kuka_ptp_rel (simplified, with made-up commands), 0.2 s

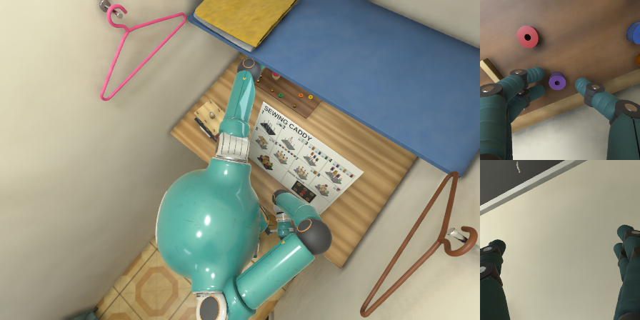R joints 136 -11 -124 101 131 -114 39, 266 -113 109, 17 -99 -1, 35 7 -93, 126, tips 0 -75 146, 12 74 147, -12 74 147. L joints 1 87 18 47 -90 85 72, 271 793 29, 1 1 -100, -43 90 0, 35, tips 0 27 146, 12 -26 147, -12 -26 146. Torso joints 414. Base. Camera 203 -22 1073, -15 28 -95, 99 10 -13

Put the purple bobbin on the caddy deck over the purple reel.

L: PTP_REL {A1 0.58, A2 -0.12, A3 -0.54, A4 -0.27, A5 -0.12, A6 -0.12, A7 -0.11}
L: GRIP(26.3)
L: SET_thumb({thumb_x 0.0, thumb_y -3.0, thumb_z 0.0})
L: SET_index({index_x 0.0, index_y 2.9, index_z 0.0})
L: SET_middle({middle_x 0.0, middle_y 3.1, middle_z 0.0})
